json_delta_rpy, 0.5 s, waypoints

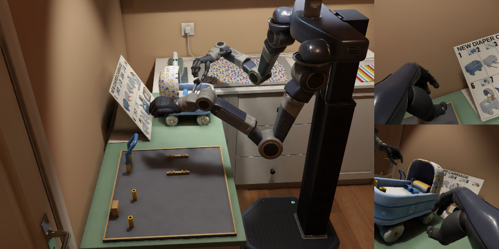R 441 -418 137, 27 64 -72, 73 35 58, 30, tips 15 24 124, 24 69 125, 7 69 125, -10 40 66, -22 39 60. L 633 87 216, 46 -41 -79, -88 -7 -48, 20, tips 15 -23 124, 15 -71 126, 7 -43 74, -10 -41 66, -22 -39 59. Base. Camera 509 1392 973, 0 -85 -53, -100 2 -3

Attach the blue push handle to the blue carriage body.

{"right": {"position": {"x": -0.1, "y": 0.2, "z": 0.1}, "grip": 0.32, "thumb": {"thumb_x": -0.2, "thumb_y": -0.5, "thumb_z": 0.2}, "index": {"index_x": -0.8, "index_y": -0.3, "index_z": 0.5}, "middle": {"middle_x": 0.3, "middle_y": 0.1, "middle_z": 0.2}, "ring": {"ring_x": 0.0, "ring_y": 0.0, "ring_z": -0.7}, "little": {"little_x": 0.0, "little_y": 0.3, "little_z": 0.3}}, "left": {"position": {"x": 73.7, "y": 111.6, "z": -22.2}, "rotation": {"roll": -8.5, "pitch": 12.6, "yaw": -7.7}, "thumb": {"thumb_x": 0.1, "thumb_y": -0.2, "thumb_z": 0.0}, "index": {"index_x": -0.1, "index_y": 0.6, "index_z": 0.0}, "middle": {"middle_x": 0.0, "middle_y": -0.1, "middle_z": 0.0}, "ring": {"ring_x": -0.1, "ring_y": -0.3, "ring_z": -0.7}, "little": {"little_x": 0.3, "little_y": 0.1, "little_z": 0.0}}, "base": {"forward": 0.1, "left": 0.0, "turn_left": 0.0}}
